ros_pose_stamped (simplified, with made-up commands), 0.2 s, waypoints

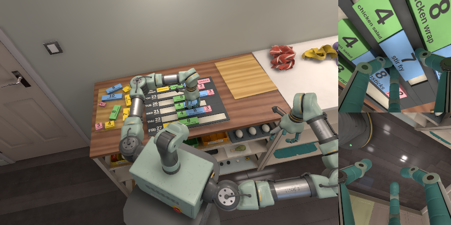R 428 -357 166, 0 0 -100, 56 -83 0, 48, tips 0 -54 147, 18 11 147, -19 10 147. L 520 149 34, -1 -2 -100, 78 63 -2, 32, tips 0 48 146, 9 -7 146, -11 -7 147. Base. Camera -220 -212 1041, 50 36 -79, 48 -87 -10
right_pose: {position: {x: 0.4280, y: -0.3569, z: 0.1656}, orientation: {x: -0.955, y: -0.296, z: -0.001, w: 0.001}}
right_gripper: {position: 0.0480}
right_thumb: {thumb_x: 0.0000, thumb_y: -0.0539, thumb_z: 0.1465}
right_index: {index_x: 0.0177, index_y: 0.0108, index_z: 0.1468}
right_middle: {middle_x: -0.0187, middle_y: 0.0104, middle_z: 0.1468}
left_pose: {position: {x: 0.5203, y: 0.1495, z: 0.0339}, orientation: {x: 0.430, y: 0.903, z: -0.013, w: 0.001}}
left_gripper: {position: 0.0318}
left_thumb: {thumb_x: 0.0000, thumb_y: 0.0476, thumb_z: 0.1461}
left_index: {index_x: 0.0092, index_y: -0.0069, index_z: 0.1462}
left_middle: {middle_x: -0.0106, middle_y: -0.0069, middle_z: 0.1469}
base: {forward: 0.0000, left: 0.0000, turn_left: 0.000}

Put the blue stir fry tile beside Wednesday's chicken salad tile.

right_pose: {position: {x: 0.4282, y: -0.3568, z: 0.1655}, orientation: {x: -0.955, y: -0.296, z: -0.001, w: 0.001}}
right_gripper: {position: 0.0483}
right_thumb: {thumb_x: 0.0000, thumb_y: -0.0541, thumb_z: 0.1465}
right_index: {index_x: 0.0179, index_y: 0.0107, index_z: 0.1468}
right_middle: {middle_x: -0.0183, middle_y: 0.0103, middle_z: 0.1467}
left_pose: {position: {x: 0.5195, y: 0.1489, z: 0.0327}, orientation: {x: 0.430, y: 0.903, z: -0.004, w: 0.006}}
left_gripper: {position: 0.0164}
left_thumb: {thumb_x: 0.0000, thumb_y: 0.0347, thumb_z: 0.1439}
left_index: {index_x: 0.0056, index_y: 0.0007, index_z: 0.1428}
left_middle: {middle_x: -0.0076, middle_y: 0.0005, middle_z: 0.1440}
base: {forward: 0.0000, left: 0.0001, turn_left: 0.000}
